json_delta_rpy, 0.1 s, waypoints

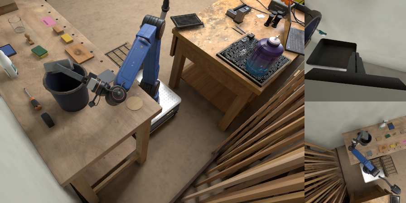R 303 -681 351, -73 -52 44, 62 -24 74, 3. Camera 1015 -860 1028, -39 44 -81, 68 73 7

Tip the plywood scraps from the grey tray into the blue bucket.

{"arm": {"position": {"x": 10.7, "y": -1.7, "z": 13.7}, "rotation": {"roll": -2.5, "pitch": -6.6, "yaw": 0.6}, "grip": 0.00}}
